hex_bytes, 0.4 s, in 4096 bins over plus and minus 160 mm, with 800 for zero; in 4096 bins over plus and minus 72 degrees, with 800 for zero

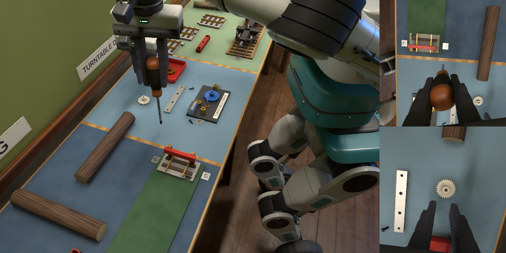R -156 582 749, 1 100 0, -93 1 37, 24. L -84 400 518, 0 100 0, -99 0 16, 29. Base. Camera 1455, -1 73 68, 100 2 0

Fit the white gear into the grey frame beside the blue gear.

90A81B800800800800CFF800800800800800800FFD800800800
